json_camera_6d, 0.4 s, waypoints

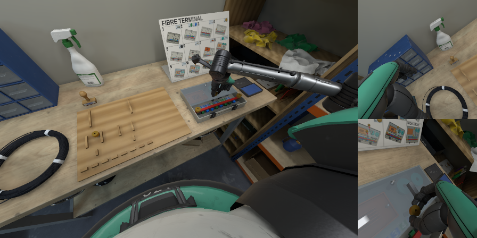R 177 -127 581, -3 58 82, 65 -60 46, 18, tips 14 31 124, 23 65 125, 6 64 125, -10 42 56, -22 42 51. L -463 -78 119, -1 57 82, 45 73 -50, 96, tips 15 12 123, 21 -106 124, 4 -106 125, -13 -107 122, -28 -104 102. Base. Head -18 52. Camera 1363, 2 -57 -82
{"right": {"position": [0.177, -0.127, 0.581], "rotation": [-0.757, -0.548, 0.356, 0.653, -0.605, 0.457], "gripper": 0.018, "thumb": [0.014, 0.031, 0.124], "index": [0.023, 0.065, 0.125], "middle": [0.006, 0.064, 0.125], "ring": [-0.010, 0.042, 0.056], "little": [-0.022, 0.042, 0.051]}, "left": {"position": [-0.463, -0.078, 0.119], "rotation": [0.891, -0.367, 0.268, 0.454, 0.735, -0.504], "gripper": 0.096, "thumb": [0.015, 0.012, 0.123], "index": [0.021, -0.106, 0.124], "middle": [0.004, -0.106, 0.125], "ring": [-0.013, -0.107, 0.122], "little": [-0.028, -0.104, 0.102]}, "base": [0.000, 0.000, 0.000], "head": [-0.307, 0.906]}

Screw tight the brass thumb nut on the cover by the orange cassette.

{"right": {"position": [0.177, -0.128, 0.580], "rotation": [-0.982, -0.166, 0.085, 0.185, -0.796, 0.576], "gripper": 0.024, "thumb": [0.015, 0.028, 0.124], "index": [0.024, 0.069, 0.125], "middle": [0.006, 0.068, 0.125], "ring": [-0.010, 0.042, 0.056], "little": [-0.022, 0.040, 0.052]}, "left": {"position": [-0.463, -0.078, 0.119], "rotation": [0.891, -0.367, 0.268, 0.454, 0.735, -0.504], "gripper": 0.096, "thumb": [0.015, 0.012, 0.123], "index": [0.021, -0.106, 0.124], "middle": [0.004, -0.106, 0.125], "ring": [-0.013, -0.107, 0.122], "little": [-0.028, -0.104, 0.102]}, "base": [0.000, 0.000, 0.000], "head": [-0.307, 0.906]}
